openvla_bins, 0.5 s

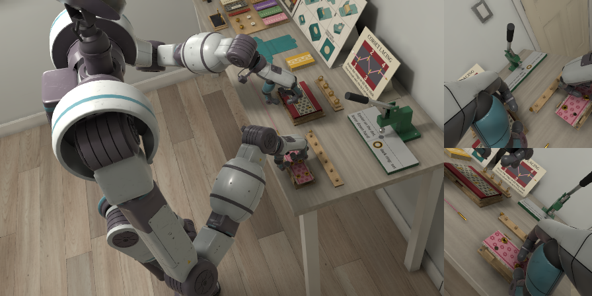R 244 54 1642, 19 66 72, 86 -47 21, 7, tips 24 37 133, 27 75 135, 9 54 85. L 214 -155 1673, 17 67 72, -98 6 18, 11, tips 24 -36 134, 26 -80 135, 9 -55 92. Base. Camera 1293, -17 -67 -72

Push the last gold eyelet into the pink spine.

127 125 123 128 128 128 0 128 133 128 129 124 128 128 128 131 128 128 128 128 128 128 23 128 128 128 128 128 128 128 128 128 128 128 128
